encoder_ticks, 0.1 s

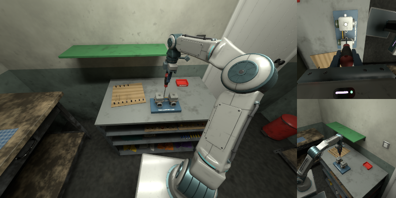R joints 28 32 61 81 -25 82 -72, 573 108 288, -1 5 -100, -97 -23 0, 31. Torso joints 509. Camera 3 161 672, 69 9 -72, 13 -99 0
2371,2418,2742,2967,1761,2980,1233,31,509

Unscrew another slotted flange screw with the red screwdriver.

2381,2474,2818,2941,1694,3034,951,23,508
